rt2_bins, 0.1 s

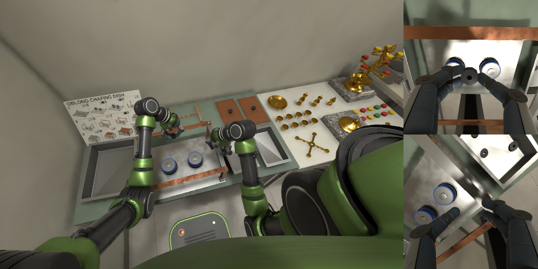R 418 -180 239, 3 1 -100, -63 -78 -3, 37, tips 0 -27 146, 12 27 147, -12 27 147. L 552 13 238, 0 0 -100, -8 -100 0, 20, tips 0 19 144, 12 -18 146, -12 -18 146. Base. Camera 100 -18 930, 51 -13 -85, -25 -97 0

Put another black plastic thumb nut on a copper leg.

0 135 112 113 129 129 107 179 128 128 128 128 128 128 128 128 128 128 128 128 128 128 128 245 128 128 128 128 128 128 128 128 128 128 128 128
